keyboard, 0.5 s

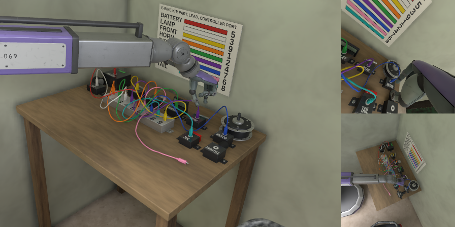R 152 495 1014, 12 99 -6, 82 -7 56, 6, tips 15 30 122, 16 65 122, 6 36 87, -9 31 78, -18 32 70. Base. Camera 663, 4 48 88, 100 -9 0

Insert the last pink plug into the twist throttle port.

> a33 f28 s73 k20 q11 l19
